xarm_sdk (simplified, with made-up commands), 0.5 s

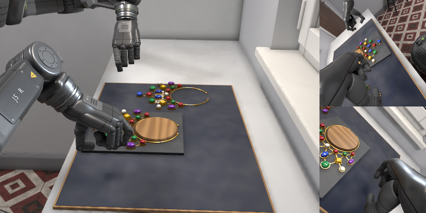R 422 -124 67, 1 0 -100, 99 17 1, 23, tips 16 21 107, 16 73 108, 6 43 71, -10 41 63, -22 39 56. L 412 228 101, 0 0 -100, -4 100 0, 24, tips 16 -20 106, 17 -74 108, 6 -43 74, -10 -40 66, -21 -39 60. Base. Camera 556 -702 491, -3 88 -48, 100 4 1
right.set_servo_cartesian([422.2, -123.6, 67.0, 179.5, -0.1, 99.8])
right.set_gripper_position(200)
right.move_thumb(16.2, 20.7, 107.0)
right.move_index(16.4, 73.1, 108.0)
right.move_middle(6.4, 43.3, 70.9)
right.move_ring(-9.9, 40.9, 62.9)
right.move_little(-21.8, 39.4, 56.4)
left.set_servo_cartesian([412.0, 227.5, 100.6, -179.9, 0.3, -177.7])
left.set_gripper_position(212)
left.move_thumb(16.5, -19.8, 106.5)
left.move_index(16.7, -74.1, 107.7)
left.move_middle(6.3, -43.5, 74.1)
left.move_ring(-10.1, -40.4, 65.8)
left.move_little(-21.5, -38.7, 59.5)
base.move(0.0, 0.0, 0.0)

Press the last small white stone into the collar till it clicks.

right.set_servo_cartesian([410.5, -247.0, 97.4, 179.7, -0.1, 100.2])
right.set_gripper_position(217)
right.move_thumb(15.8, 20.1, 106.7)
right.move_index(16.0, 74.2, 107.9)
right.move_middle(5.7, 43.6, 73.5)
right.move_ring(-9.9, 39.9, 65.8)
right.move_little(-21.5, 39.6, 58.5)
left.set_servo_cartesian([411.6, 227.2, 101.1, -179.9, 0.1, -177.7])
left.set_gripper_position(214)
left.move_thumb(16.4, -19.5, 106.5)
left.move_index(16.8, -74.2, 107.7)
left.move_middle(6.3, -43.5, 73.8)
left.move_little(-20.8, -38.8, 59.1)
base.move(0.1, 0.0, 0.0)
